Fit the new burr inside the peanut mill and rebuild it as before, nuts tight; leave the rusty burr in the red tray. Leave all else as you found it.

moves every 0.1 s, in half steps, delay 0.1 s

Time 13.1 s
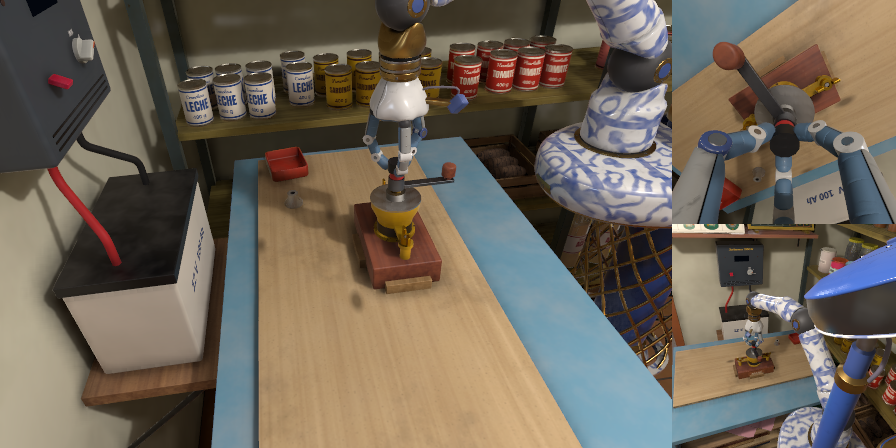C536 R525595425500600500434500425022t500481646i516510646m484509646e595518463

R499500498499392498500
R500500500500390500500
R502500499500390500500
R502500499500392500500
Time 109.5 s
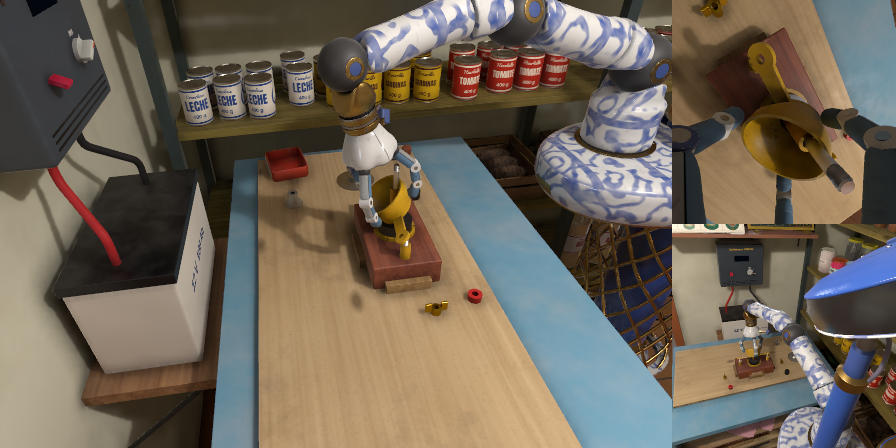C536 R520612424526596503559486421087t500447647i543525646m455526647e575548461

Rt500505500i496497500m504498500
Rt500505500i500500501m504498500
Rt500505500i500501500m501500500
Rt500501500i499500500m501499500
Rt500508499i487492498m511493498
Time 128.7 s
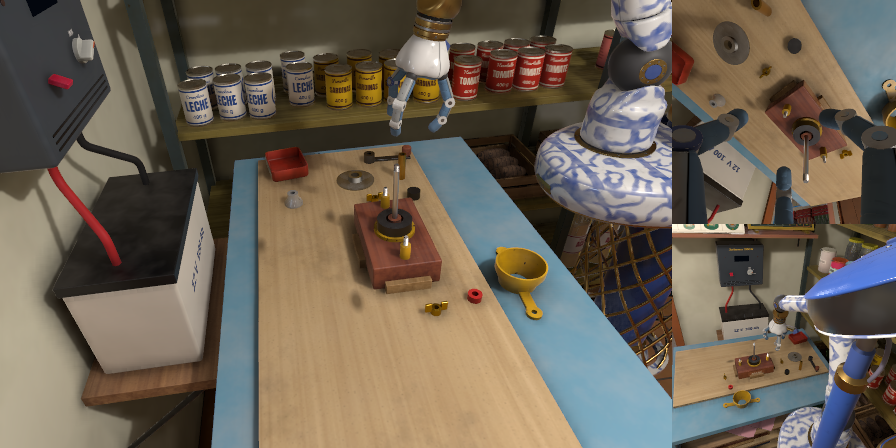C536 R533587449479598498549509413082t500451647i542524647m458524647e616501482

R491500402501486510500
R494514423499488508500
R496526447498490507500
R499544474498494504500
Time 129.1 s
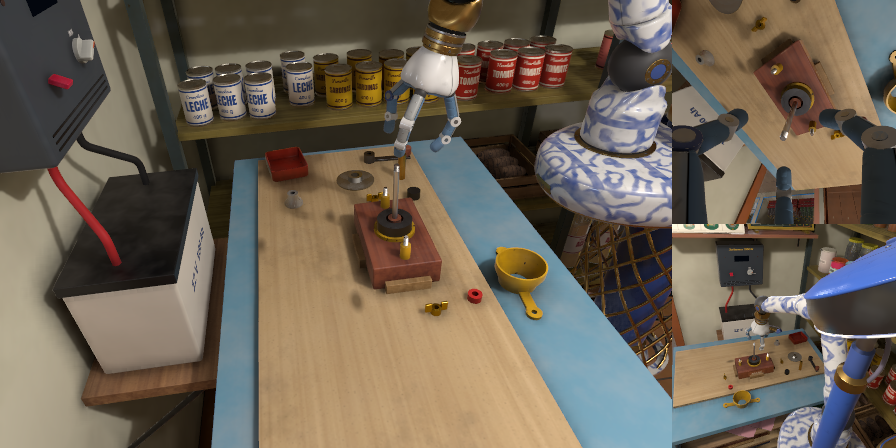C536 R531588428472596497557514419082t500451647i542524647m458524647e610504475

R499560493
R500576500
R501582502
R500580500
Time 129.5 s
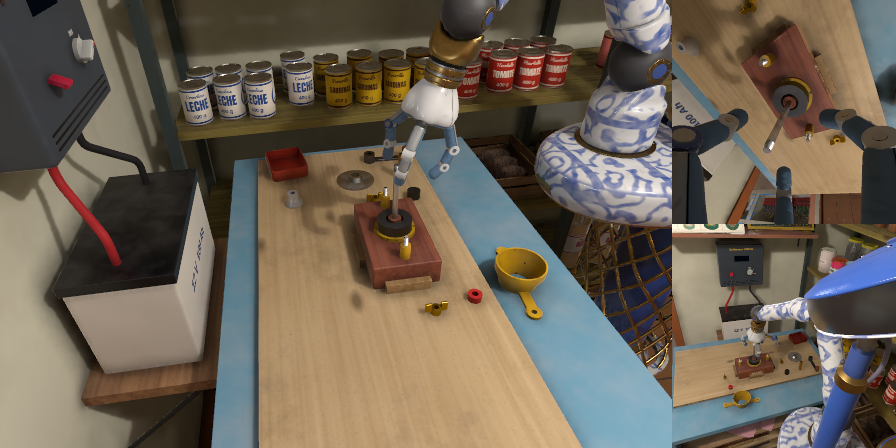C536 R530599426471596496559514420082t500451647i542524647m458524647e607507473

R500568500
R501548502
R501528502
R501512502
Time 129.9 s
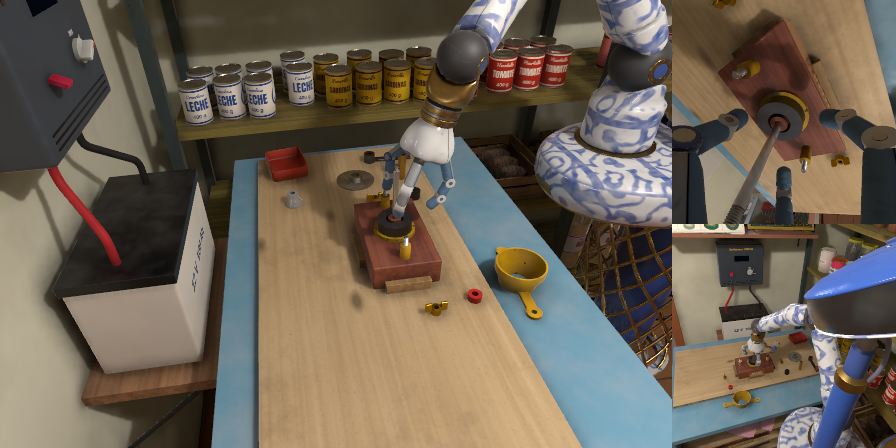C536 R530614426471596496559514420082t500451647i542524647m458524647e601511471

hold
hold
hold
R500506500501500502500
R499516498
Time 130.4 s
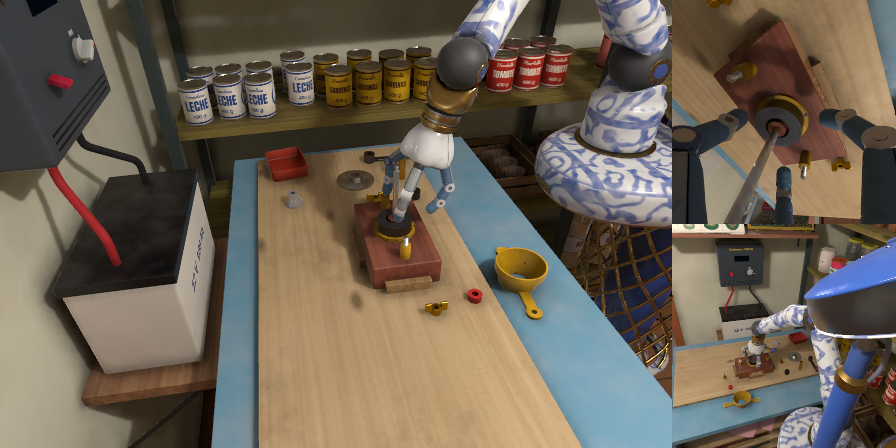C536 R530615426471596496558514420082t500451647i542524647m458524647e601511470

R499528498498498501500
R498534501
R500532503
R502528499
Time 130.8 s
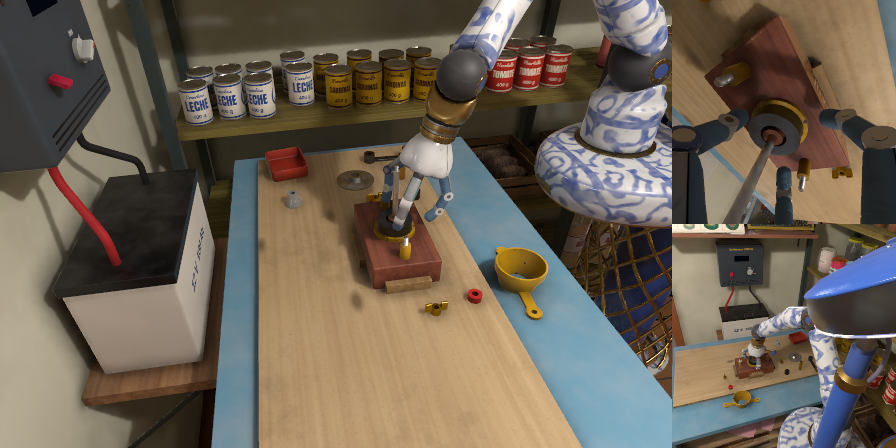C536 R530622426470595495559514421082t500451647i542524647m458524647e599513469

R502518499
R498510501
R498506501
hold
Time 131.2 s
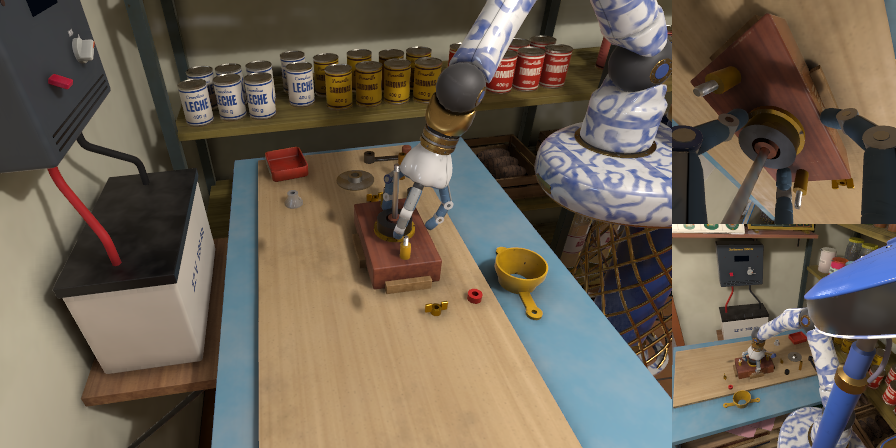C536 R530625426470595495559514421083t500451647i544525647m458524647e598514468

hold
Rt500503500i500500499m502499500
Rt500505500i500500499m504498500
Ri499500500
Rt500505500i500500501m504498500
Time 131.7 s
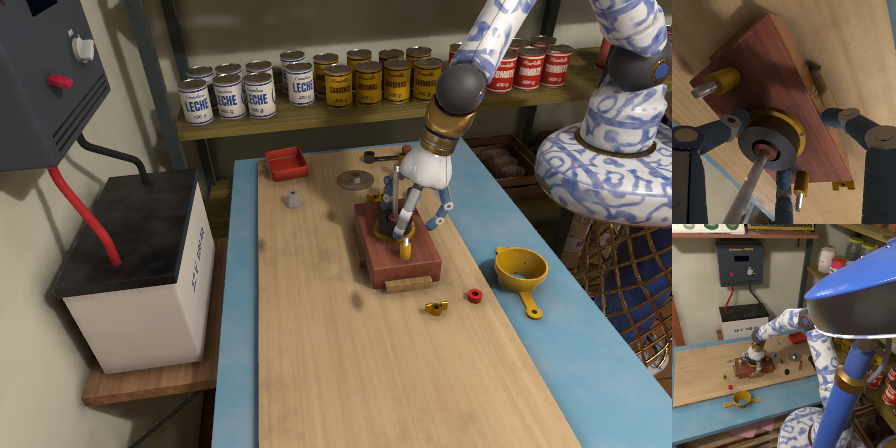C536 R530625426470595495559514421079t500455647i544526646m460523647e598514468

Rt500505500m504497500
Rt500500499m504497500
Rt500503499i496498499m503498499
Rt500510498i487492499m511494498
Rt500518496i479488496m519489495
Rt500519496i478487496m522488494
Rm520487494
R499500498501500502500
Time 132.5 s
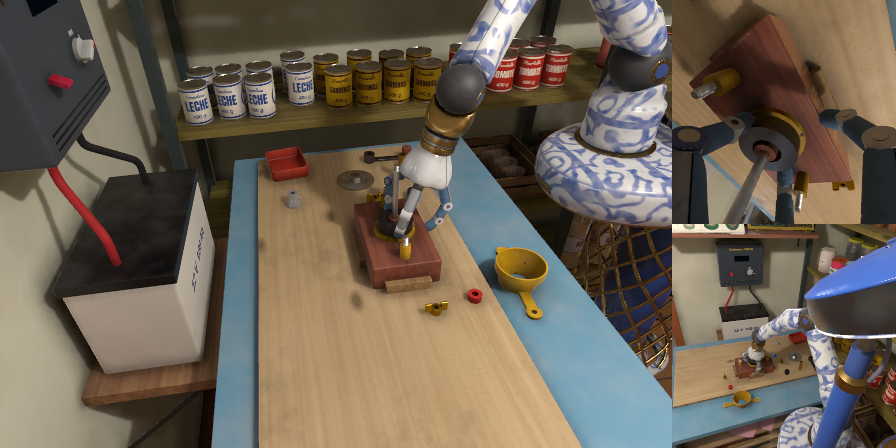C536 R530625426470595495559514420073t500458646i542524647m464522646e598514468

Rm520486494
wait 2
R499498498
R499496498
R499492498
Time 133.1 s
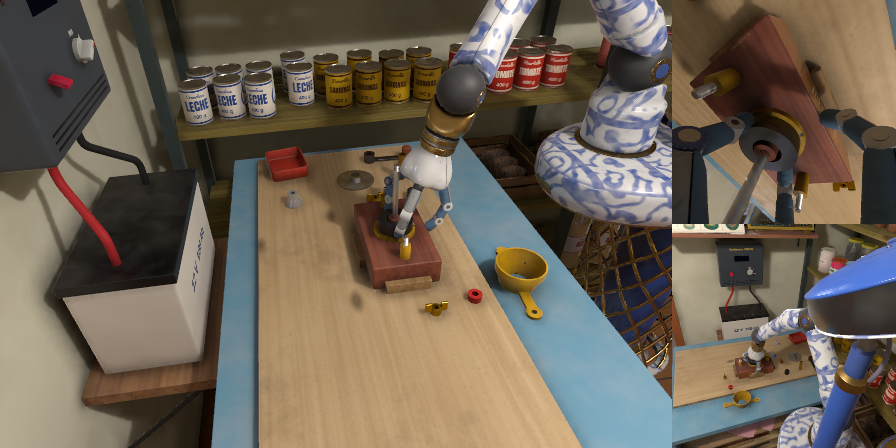C536 R530625426470595496559515420073t500458646i542524647m464522646e598514468

R499490498
R499488498i479487495m519485493
R497488500
R497490500i484491496m518483493
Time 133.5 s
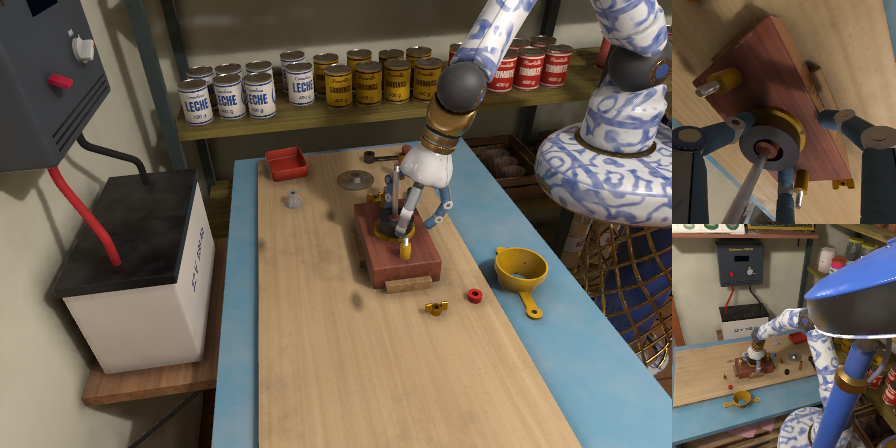C536 R531624426470595496559515420069t500458646i539522646m466523646e598514468

R497486500
R497482500m516482494
R497478500i488493497m514481494
R500470500i496498500m512479494
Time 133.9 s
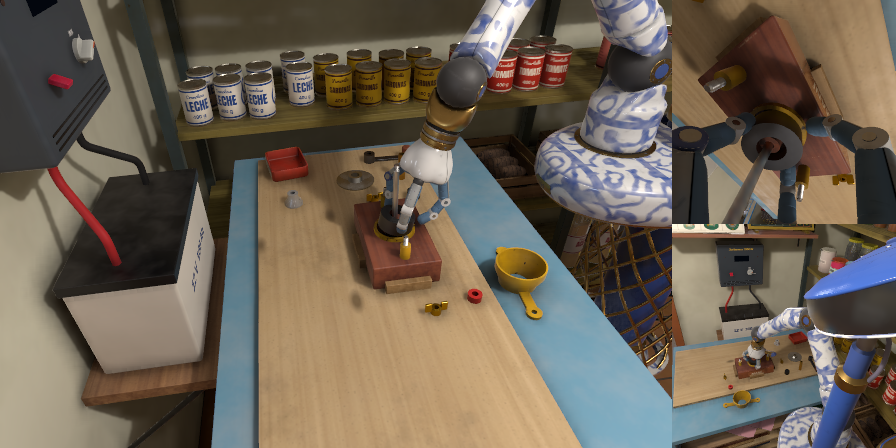C536 R530622426470595496559515421057t500459646i525514643m468524646e599513469

R502462499
R502452499
R500446500
R501440502m512478494
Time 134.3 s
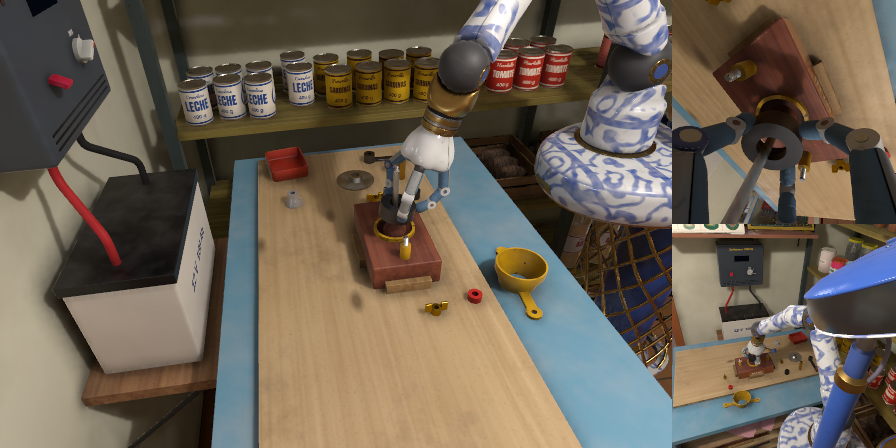C536 R530615426470595496559515421056t500459646i522513643m468524646e602510470

R501434502
R500430500
R500432500
R500436500
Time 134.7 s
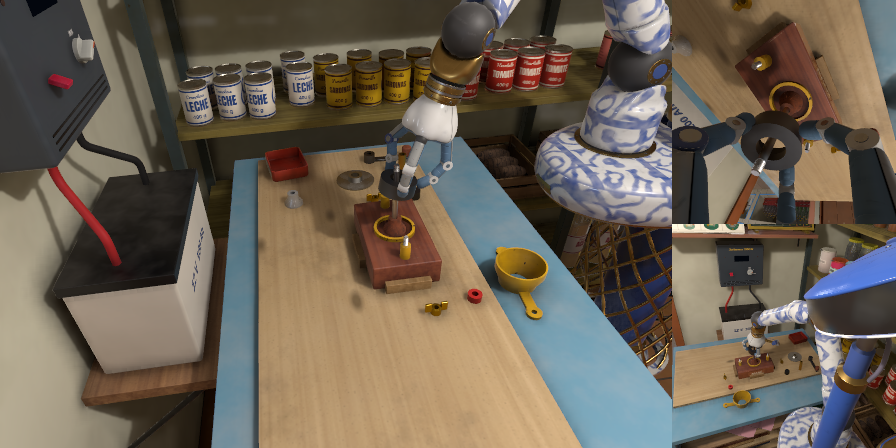C536 R530600426470595496559515421056t500459646i522513643m467523646e608506474

R501442502
R500454500m512478493
R500472500
R500484500
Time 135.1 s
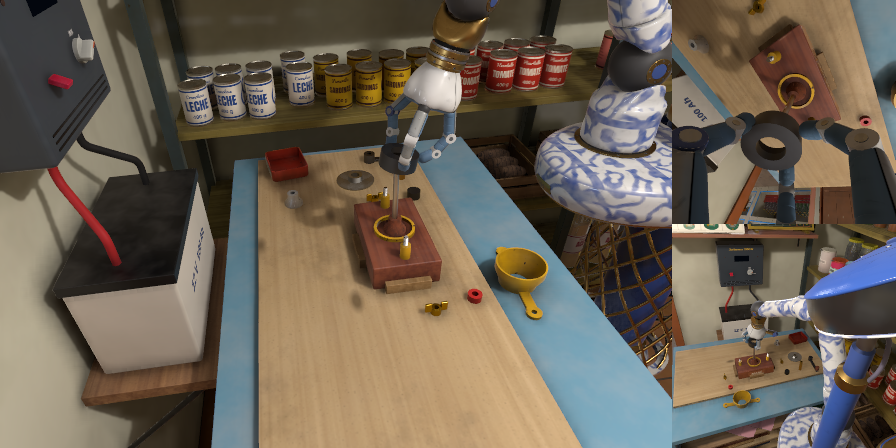C536 R530589426470595496559515421056t500459646i522513643m466523646e611504475

hold
hold
hold
R506494492
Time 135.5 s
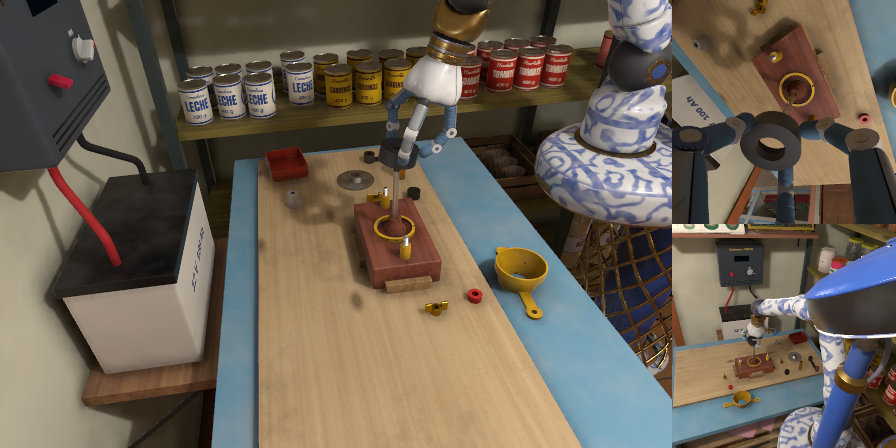C536 R530588426470595496559515421056t500459646i522513643m466522646e611504475

R517492483499500498500
R535494464
R550500448500500497500
R564508433502500496500m513478493
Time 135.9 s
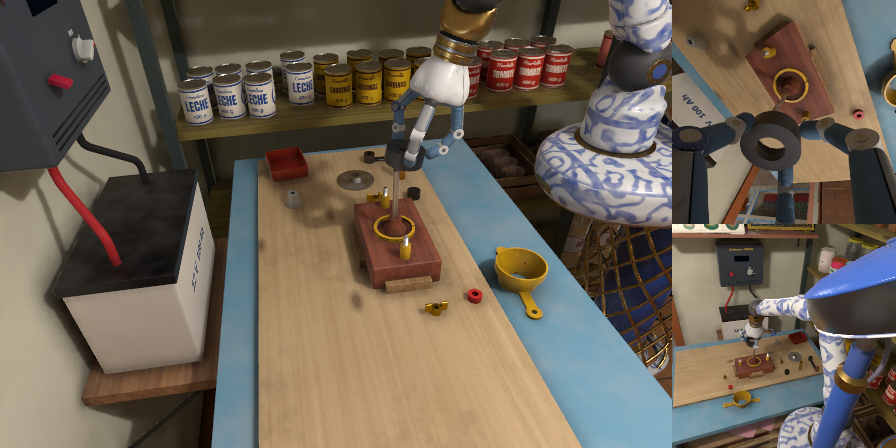C536 R534588422471596495559514421056t500459646i522513643m465522646e612504474

R570516425
R575522421500500497500
R576526423500500494500
R572530424
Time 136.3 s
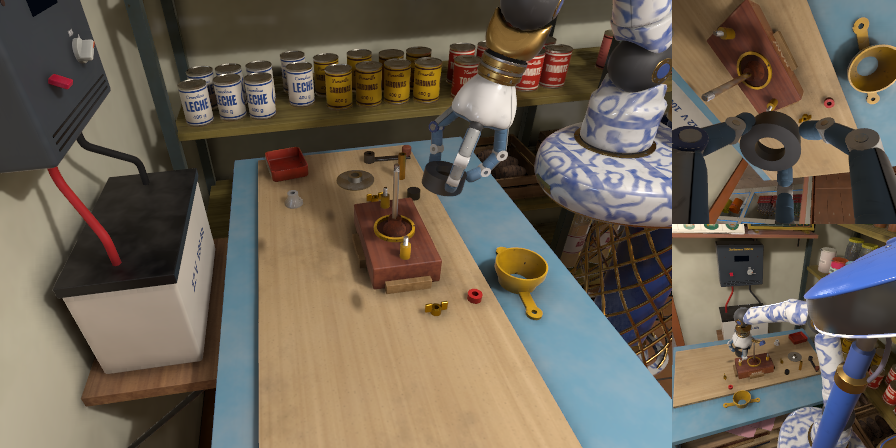C536 R550592405474596496559513421057t500459646i522513643m465522646e614504465

R570534425499500496500
R571538427499500496500
R570542428499498496500
R566548429500498494500
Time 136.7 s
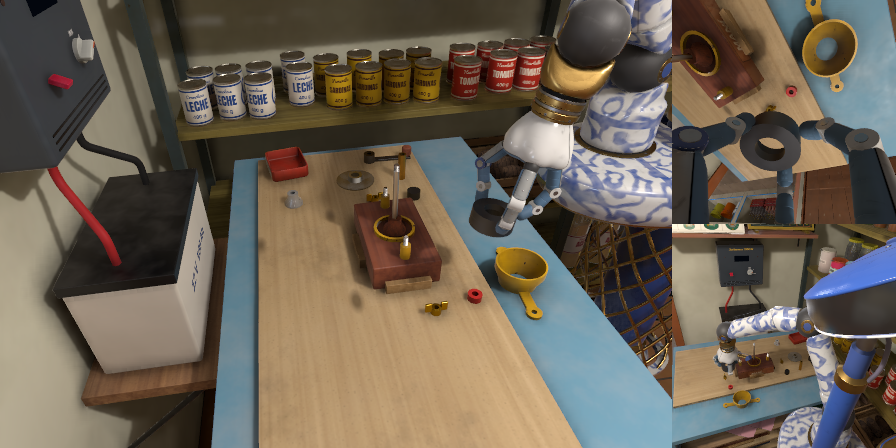C536 R563599391476597497559512420057t500459646i522513643m464522646e614507458

R565556432
R561562436500500497500
R558566441499500496500
R547568451499500496500
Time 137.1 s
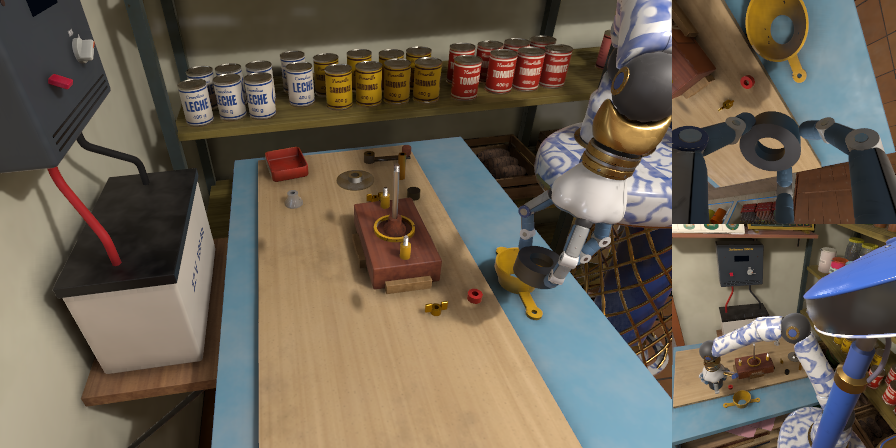C536 R579613374480598497560510421057t500459646i522513643m464521646e612515443

R536568463500500497500
R529566472500500497500
R520562480
R511556488499500498500
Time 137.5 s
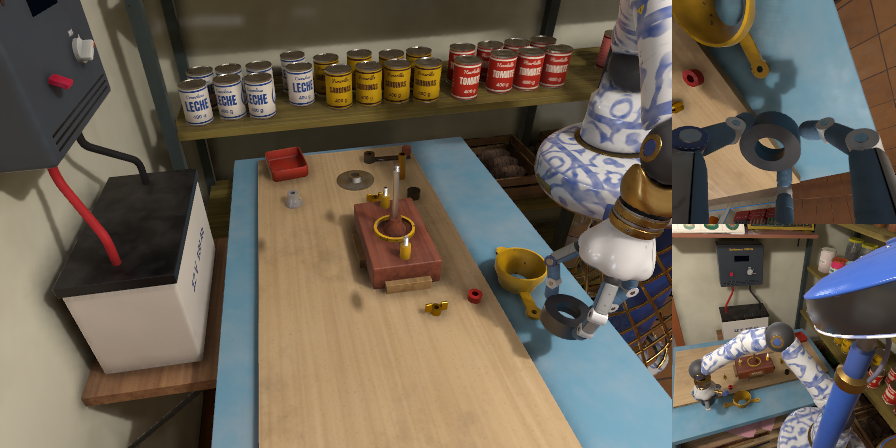C536 R586628367483598498560509421057t500459646i522513643m464521646e610524434

R506548495499500498500
R504538499
R503528500
R500518500
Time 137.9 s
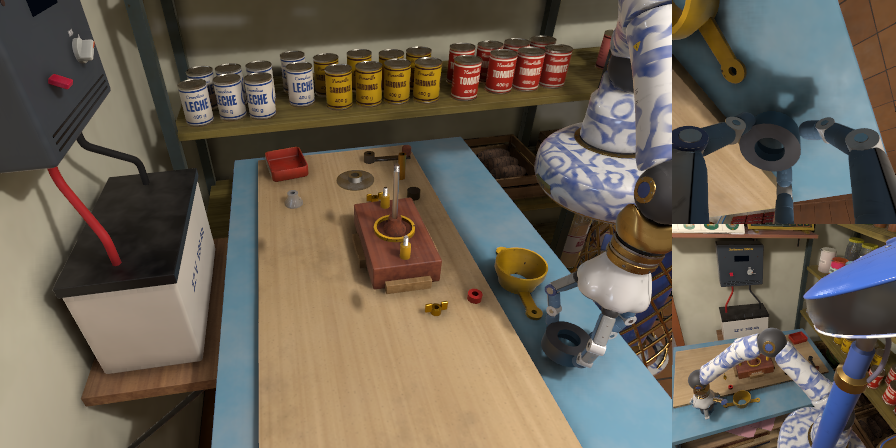C536 R587638365484599498560508421057t500459646i522513643m464521646e609528430

R498512501t500512497m514487496
Rt500504499m504494499
R501500502t500499500m499500500
Rt500499500i501501500m498500500
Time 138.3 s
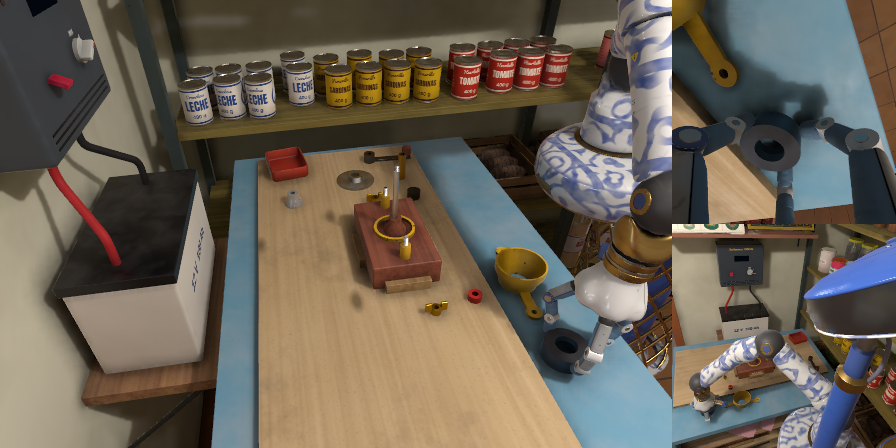C536 R587641365484599497560508421058t500458646i522513643m464522646e609529430

Rt500499500i502501500m498500500
Rt500498500i503502500m498500500
Rt500495500i507504501m495502500
Rt500495500i513507502m495502500
Rt500498500i513507503m497501500
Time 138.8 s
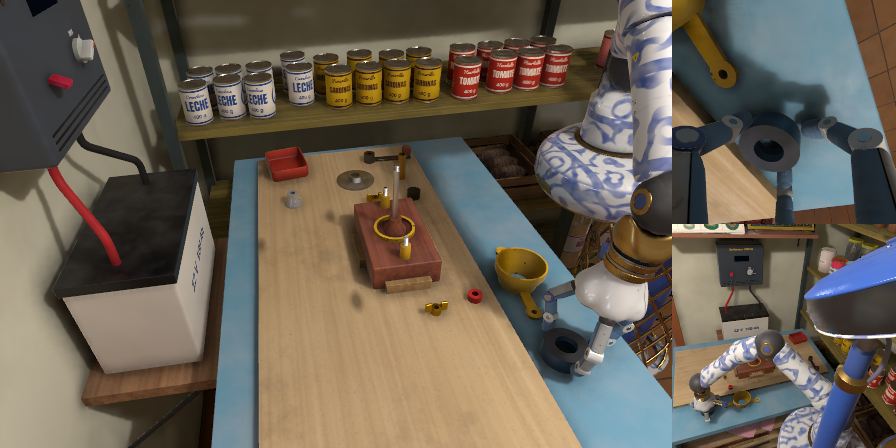C536 R587641365484599497560508421064t500455646i525515643m461523646e609529429

Rt500501500i510506502m500499500
Ri506503501m502498500
R500498500
Rt500501500
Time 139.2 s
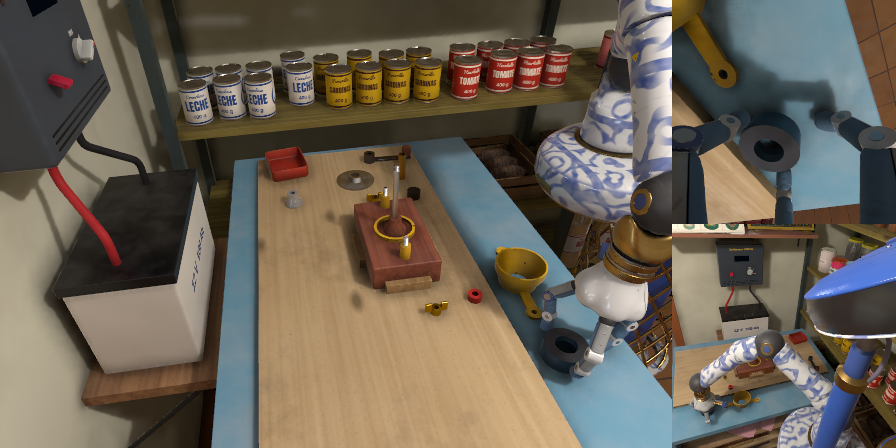C536 R587641365484599497560508421077t500453646i538522646m459524646e609529430

R500496500m501500500
hold
R500496500
R498494501
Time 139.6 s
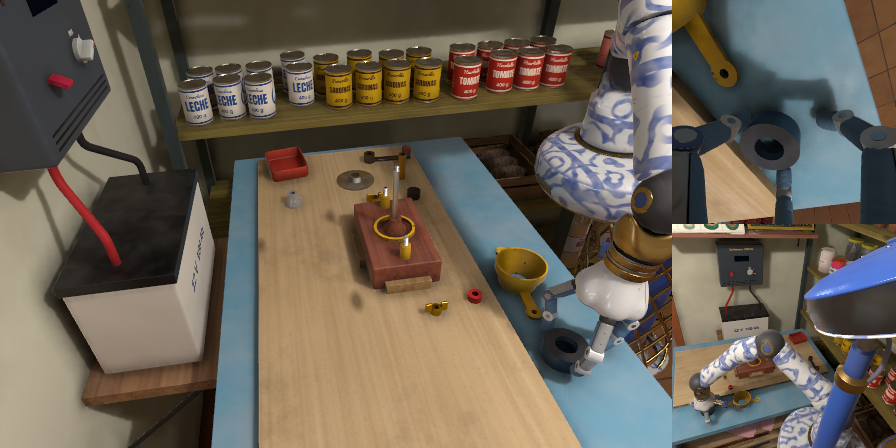C536 R587640365484599497560508421076t500454647i539522646m460523646e609529430

R498492501
R501492502
hold
R500498500
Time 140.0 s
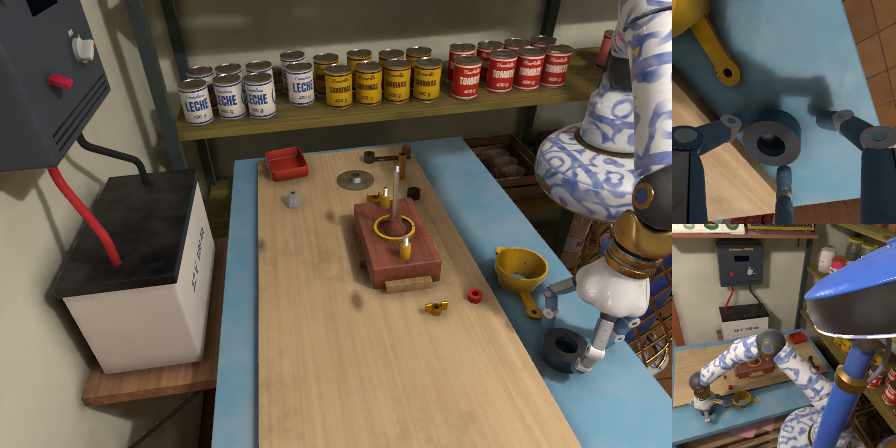C536 R587639365484599497560508421076t500454647i539522646m460523646e609528430

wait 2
R500488500
R500474500t500503500i498499500m502498500
R500448503t500508500i493496500m507496500
R498426504500500503500t500512500i490494500m510494500
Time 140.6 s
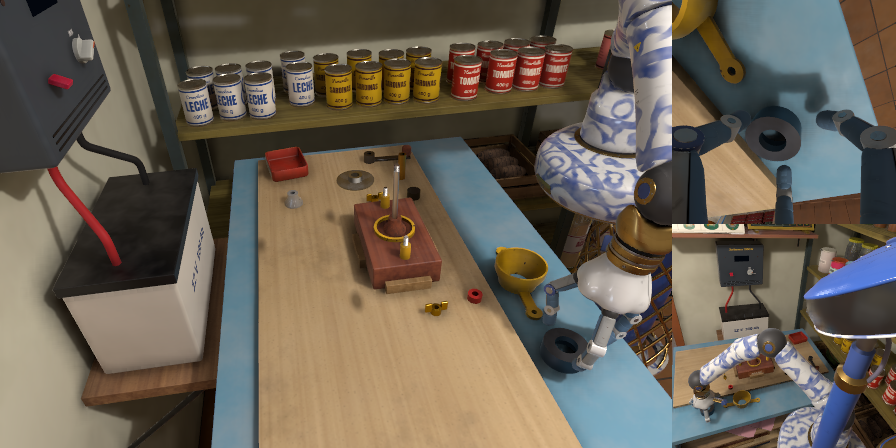C536 R587636365484599498560508421076t500454647i539522646m460523646e610527431

R486412515500500506500t500512500i490494500m510494500
R473404527500500506500t500512500i490494500m510494500
R461406540500500506500t500512500i490495500m510494500
R451414551498500507500t500505500i493496500
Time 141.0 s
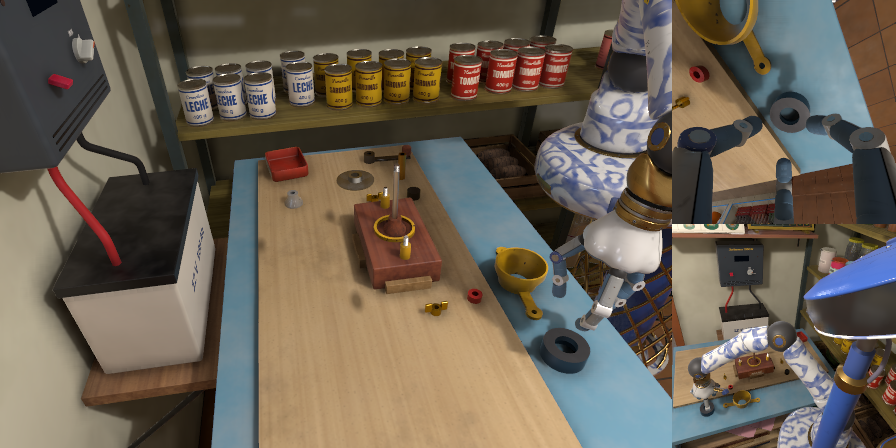C536 R583616369480598497560510421047t500470647i527515646m472516647e613515442

R442426559499500508500t500505498i494497498m506497498
R438434563501500507500t500502500i499500500m502499500
R433442567501500507500t500501500i499499500m502499500
R429448570499500508500t500506498i492496497m509495497
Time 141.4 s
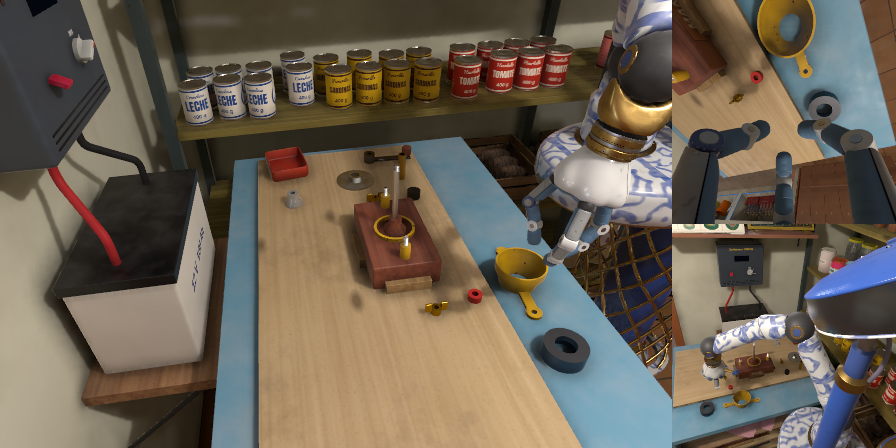C536 R571601382475597496560512421033t500476646i521512645m478512646e616507454

R429456573499500508500t500501501i500500501m501500501
R429460573499500508500t500502500i499499500m502499500
R427466575501502507500t500506498i493496498m507496497
R424470577501502507500t500499500i500500501m499500500
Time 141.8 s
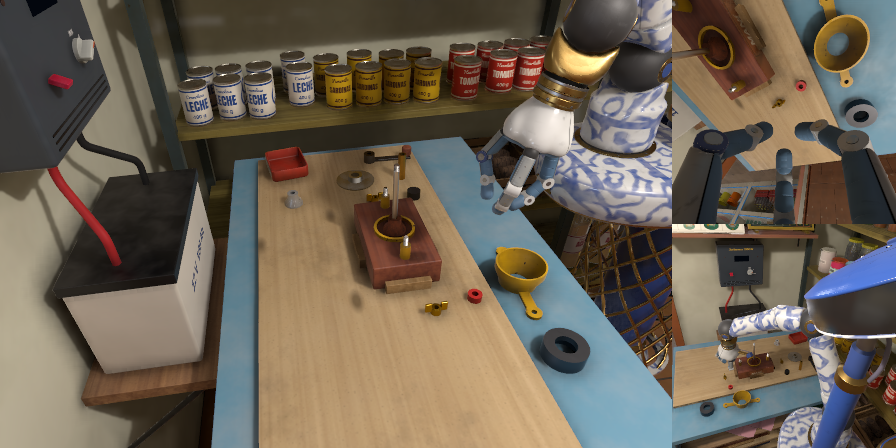C536 R555591397469595495559515421028t500478646i519511646m482511646e617503464

R423476576499500508500t500498501m498501501
R423480579499500508500
R424488577499500508500
R426496573499500508500
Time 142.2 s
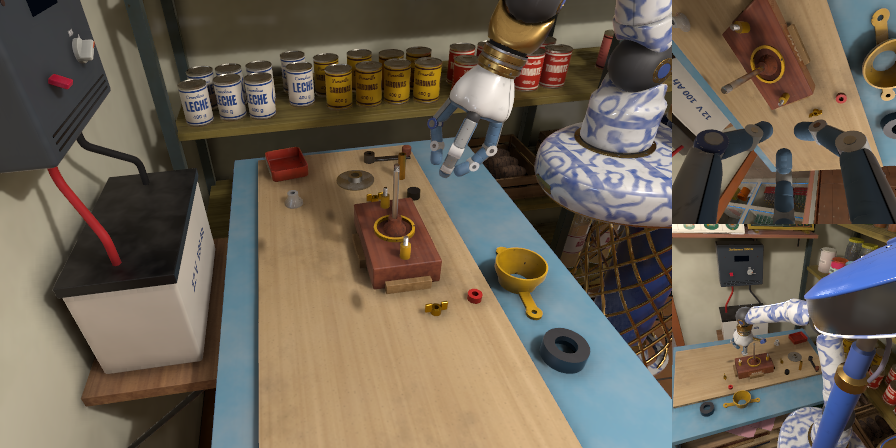C536 R539587414464593495558518421028t500478646i518511646m481511646e616502471

R439508561498500507500
R457522545500500506500
R480540523
R494556508
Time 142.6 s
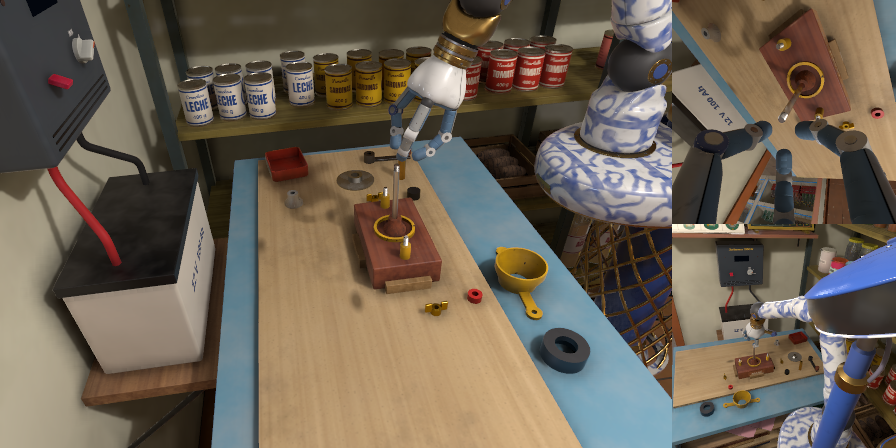C536 R527590425460591494557520421028t500477647i519511646m481511646e613503474

R500572500i501500500
R500584500
R502580499
R502568499
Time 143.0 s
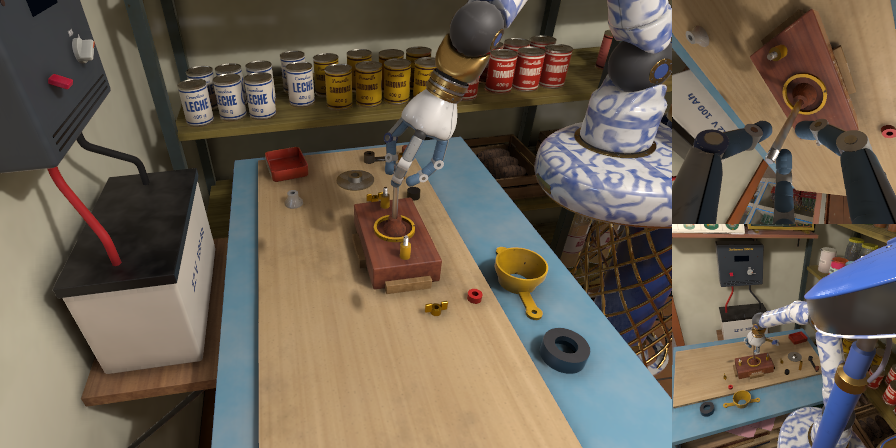C536 R527605426460591494557520421029t500477647i519511646m481511646e607507470

R501550502
R501530502
R501514502
hold
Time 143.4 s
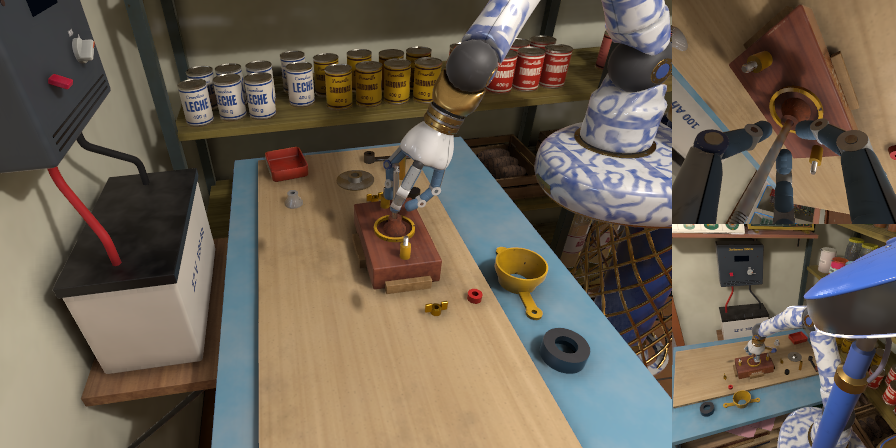C536 R527615426460591494557520420029t500477647i520511646m481511646e604509468

hold
hold
R499510498
R499524498
R499536498
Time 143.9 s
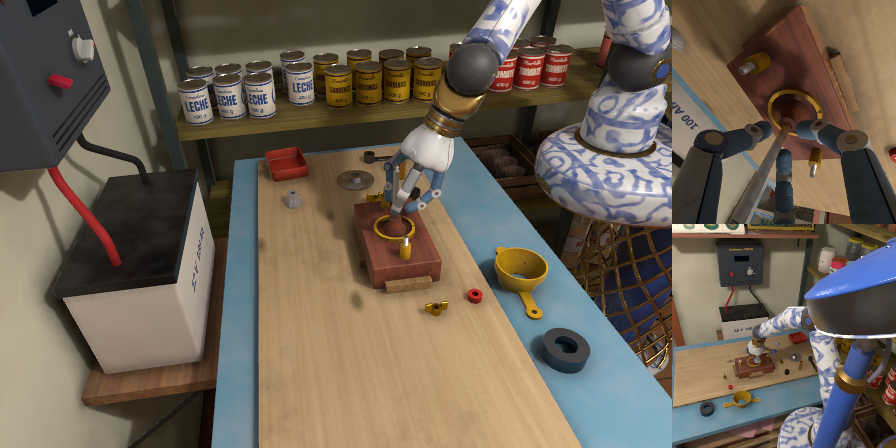C536 R527616426460591494557520420029t500477647i520511646m481511646e604510468

R500538500
R500530500
R500518500498502501500
R498508501
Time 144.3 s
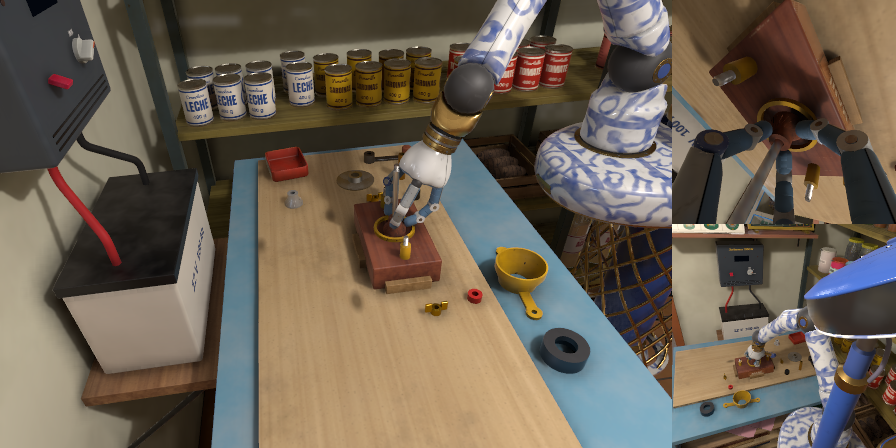C536 R527623425459591494557520420029t500477647i519510646m481511646e601512465

R498506501i501501501
hold
Rt500503500i500501502m502499500
Rt500505500i498499501m504498500
Rt500503500
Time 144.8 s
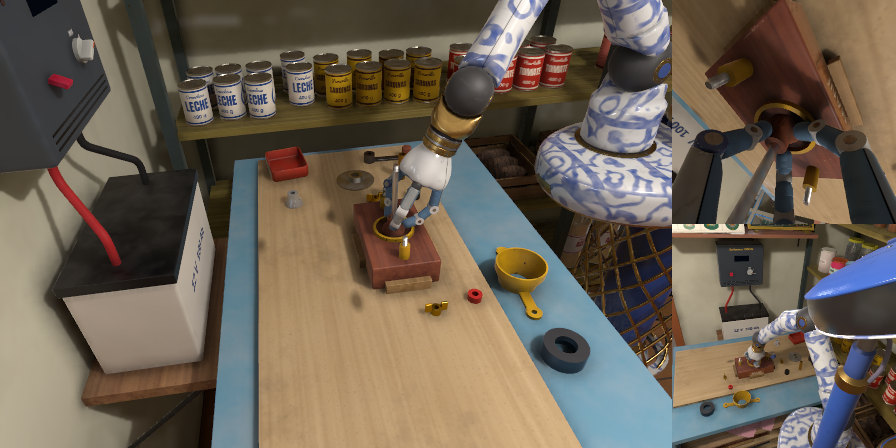C536 R527624425459591494556520420026t500478647i517509645m481511646e601513465

Rt500502499i501500500m501499499
Rt500507497i495497498m507496497
Rt500512494i489494494m513493493
Rt500514493i485492492m516491491
Ri486492493
Rt500513494i488493495m514490492
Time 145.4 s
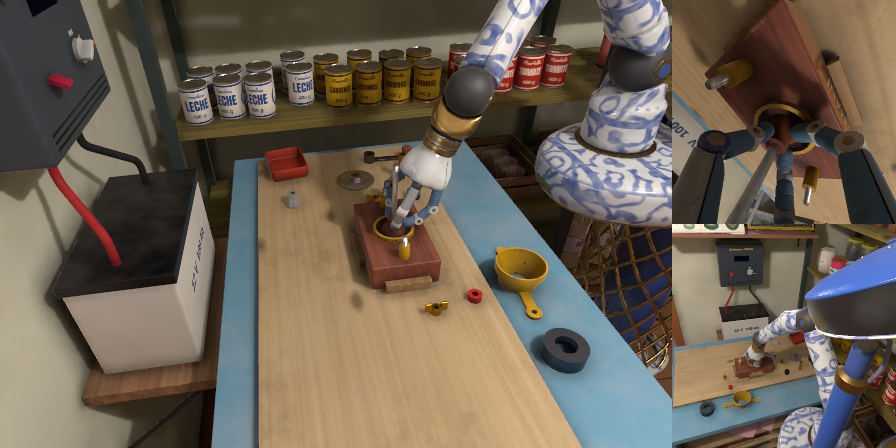C536 R527624425459591494556520420020t500480646i513508643m484511646e601513465

Ri492495497m514489491
Rt500514494i496497499m509488494
Rt500517492i496497499m511485492
R497500500t500520490i492495497m514483489
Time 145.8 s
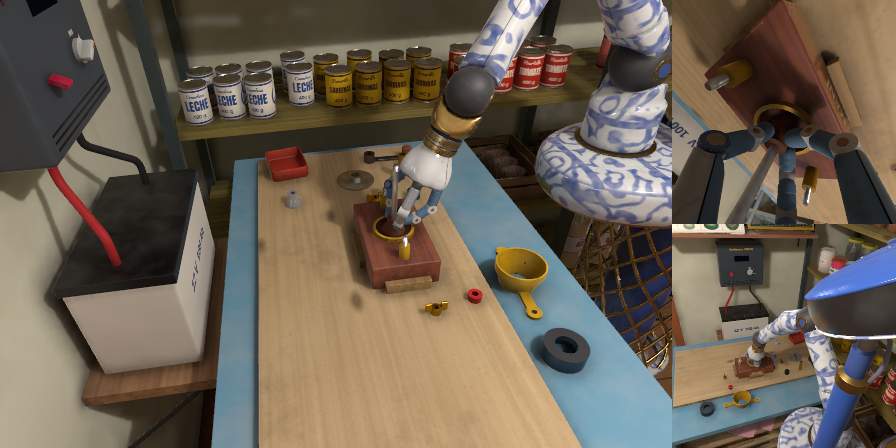C536 R527624425459591494556520420015t500480646i508505641m488511644e601513465

R497496500t500521489m514482488
R497492500i492494496m514481487
R497486500i493495497m514480487
R497478500
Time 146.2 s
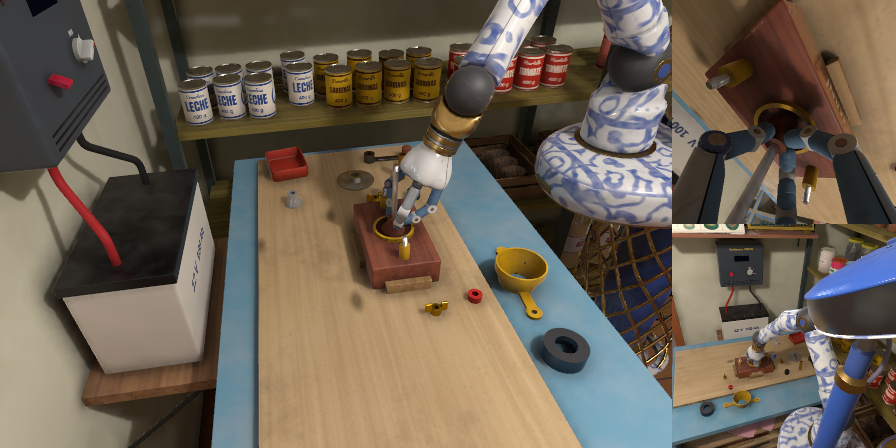C536 R527624425460591494557520420014t500481646i507505641m488511645e601512465

R497472500i494494497m514479487
R497464500500500497500
R497456500502500493500i495495497m514478486
R496450501501500489500i496495498
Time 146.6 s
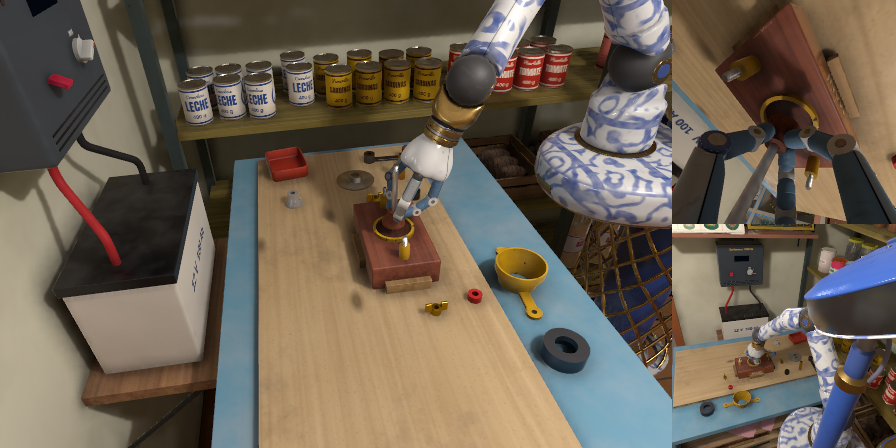C536 R527617425461592494557519420013t500481646i506505641m487510645e603510468

R496444501501500486500
R497438500503500482500i497496498m514477485
R497436500503498482500
R497440500502498485500i498497498
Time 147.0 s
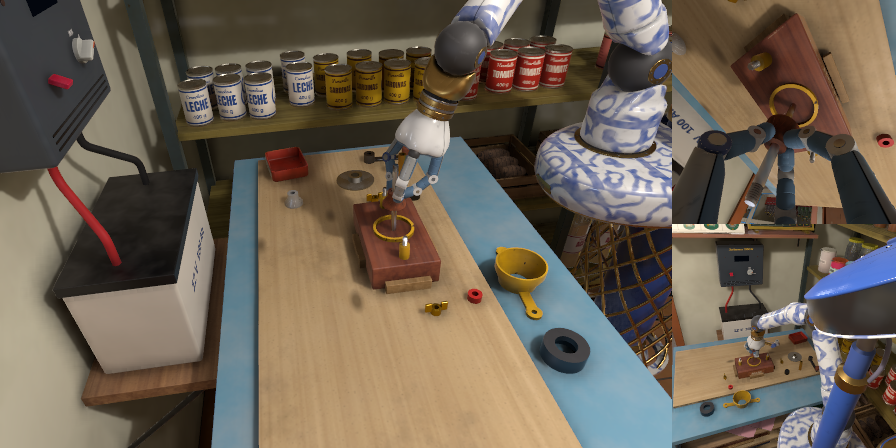C536 R527608425470595496558515420013t500481646i507504642m487510645e602510472

R497442500501500489500
R497448500501500492500i499498500m515476485
R500454500500500497500
R500458500
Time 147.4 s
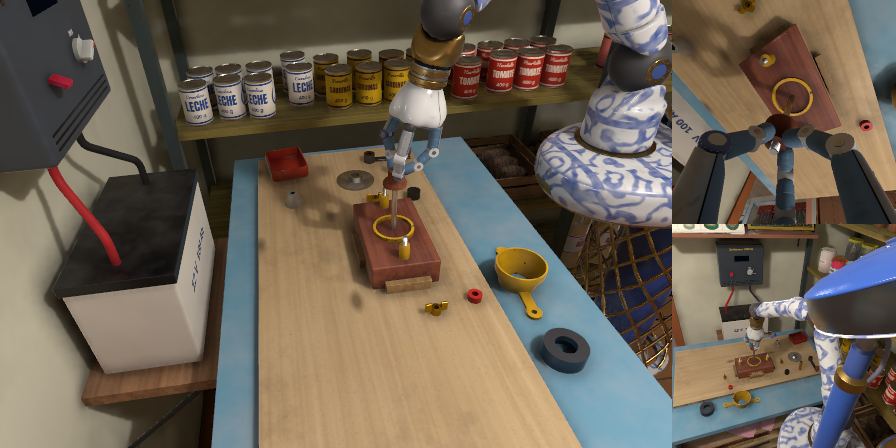C536 R527595425479598496560510421013t500481646i507503642m486510645e603509474

R500464500
R500472500
R500476500t499520489i499501500m515477485
R500484500
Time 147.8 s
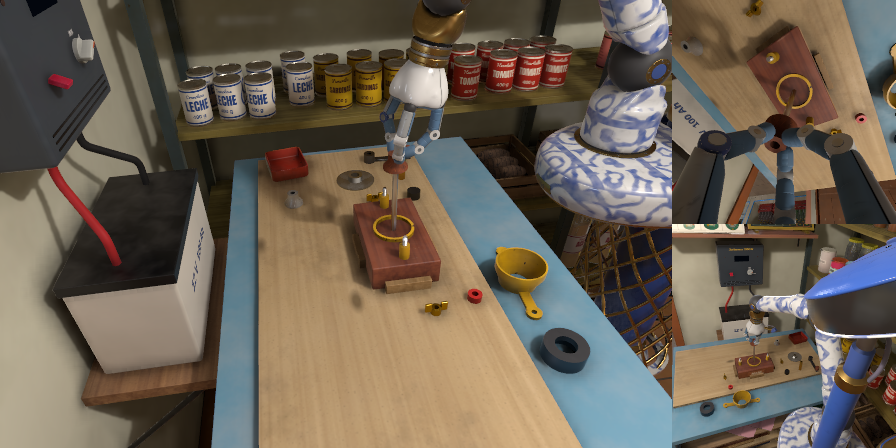C536 R527589425479598496560510421013t500481646i507502642m486509645e604508474

hold
hold
hold
R495492507500502500500t499520489i501500500
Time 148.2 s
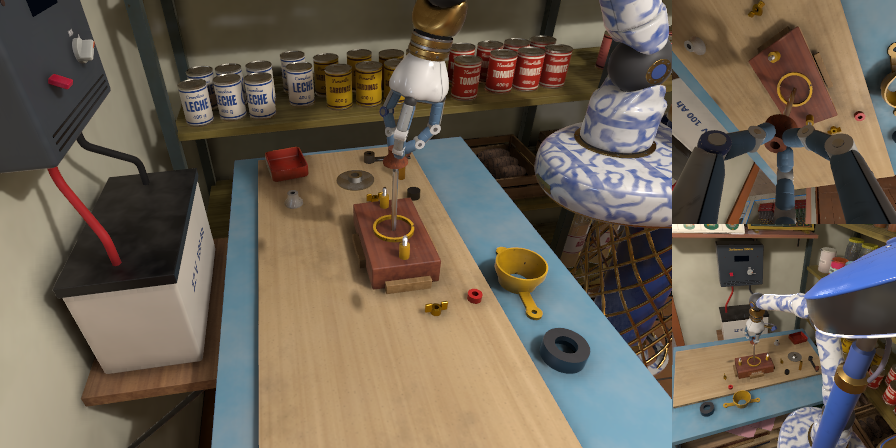C536 R527587425479598496560510421013t500481646i507503642m486510645e604508474

R488486516498504501500
R472486538500508503500
R457490557501514504500
R444498573500516506500t500519490i487494491m515480487
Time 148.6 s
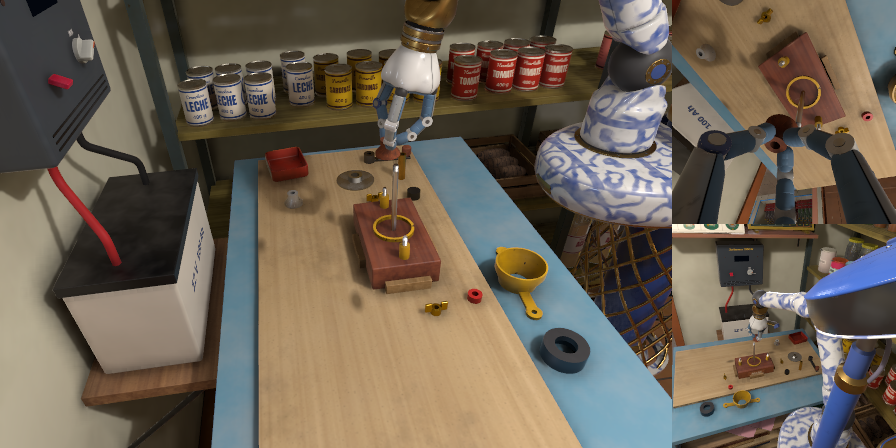C536 R523585431478597497556511418014t500481646i508503642m486510645e604508475

R437504582500518506500
R433510588500520506500t499520489i494498496m515478486
R433514588500520506500t499520489i497499498
R435518586500520506500
